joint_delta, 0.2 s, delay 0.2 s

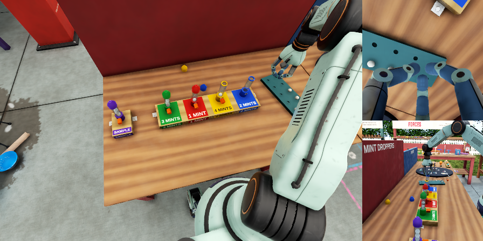R joints 40 44 73 5 58 -43, 459 -393 111, 0 0 -100, 100 2 0, 11, tips 0 -13 147, 12 7 146, -12 7 147. Torso joints 292. Base. Head -14 62. Camera 34 194 685, 45 -11 -88, -24 -97 0

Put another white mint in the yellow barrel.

R549545462505497448520t500490500i509505500m491505500 B500500500 E501500
